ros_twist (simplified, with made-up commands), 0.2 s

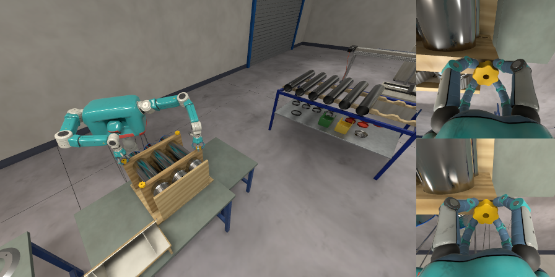R 371 51 507, 0 -1 -100, -23 -97 1, 39, tips 0 -25 122, 26 0 122, 0 27 122, -26 0 122. L 371 632 508, 0 -1 -100, -99 16 0, 38, tips 0 26 123, 25 0 122, 0 -25 122, -26 0 123. Base. Camera 1409 535 1464, -76 13 -64, 21 98 -4

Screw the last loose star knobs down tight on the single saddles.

right_twist: {linear: {x: -0.004, y: 0.002, z: 0.000}, angular: {x: -0.02, y: -0.04, z: -1.86}}
right_gripper: {position: 0.024}
right_thumb: {thumb_x: 0.000, thumb_y: 0.000, thumb_z: 0.000}
right_index: {index_x: 0.000, index_y: 0.000, index_z: 0.000}
right_middle: {middle_x: 0.000, middle_y: 0.000, middle_z: 0.000}
right_ring: {ring_x: 0.000, ring_y: 0.000, ring_z: 0.000}
left_twist: {linear: {x: 0.000, y: 0.000, z: 0.000}, angular: {x: 0.01, y: 0.02, z: -1.86}}
left_gripper: {position: 0.024}
left_thumb: {thumb_x: 0.000, thumb_y: 0.000, thumb_z: 0.000}
left_index: {index_x: 0.000, index_y: 0.000, index_z: 0.000}
left_middle: {middle_x: 0.000, middle_y: 0.000, middle_z: 0.000}
left_ring: {ring_x: 0.000, ring_y: 0.000, ring_z: 0.000}
cmd_vel: {linear: {x: 0.000, y: 0.000}, angular: {z: 0.00}}
